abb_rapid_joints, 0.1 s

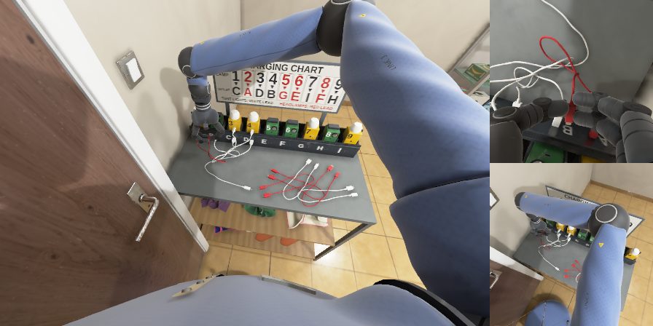R joints 99 1 -110 84 -70 12 75, 753 190 100, -1 2 -100, -16 99 2, 4, tips 0 -15 158, 15 11 159, -15 13 160. Torso joints 707. Base. Camera 133 1 716, 62 2 -79, 3 -100 0
MoveAbsJ [99.3,0.5,-110.4,84.3,-69.9,11.8,75.2], vmax, fine, tool0;
g_MoveTo 4.4;
Set_thumb [0.0,-15.0,158.2];
Set_index [15.2,10.5,158.8];
Set_middle [-15.2,13.3,159.9];
Set_torso [706.9];
Set_base [0.0,0.0,0.0];

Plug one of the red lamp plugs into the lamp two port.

MoveAbsJ [98.7,0.8,-109.9,80.0,-71.0,12.6,82.3], vmax, fine, tool0;
g_MoveTo 0.0;
Set_thumb [0.0,-0.1,148.7];
Set_index [15.2,-0.3,152.8];
Set_middle [-15.2,-0.5,152.7];
Set_torso [702.6];
Set_base [-0.1,0.0,0.0];
